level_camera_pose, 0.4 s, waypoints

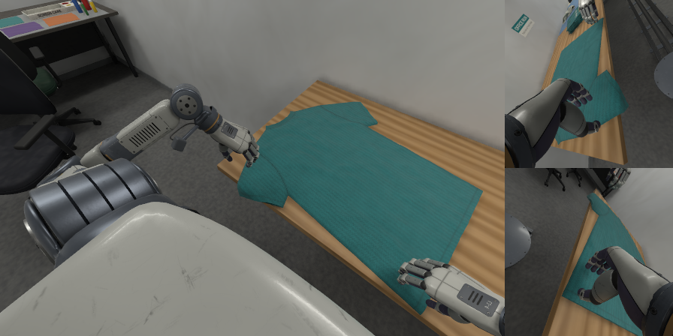R 373 510 24, 10 99 13, -65 -3 76, 45, tips 15 17 125, 21 77 125, 4 77 125, -12 78 122, -27 80 109. L -40 456 357, 8 99 11, -95 4 30, 46, tips 15 -16 124, 21 -77 125, 4 -77 125, -12 -78 122, -28 -80 109. Base. Head 39 54. Camera 560, 0 81 58, 100 0 0
R593627256510599513435497576045t500500500i500500500m500500500r500500500l500500500 L490614339508599511405504530046t500500500i500500500m500500500r500500500l500500500 B500500500 E500500

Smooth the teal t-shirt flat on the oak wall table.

R593630256511599513435497576046 L494623336510599513413502549046t500500499
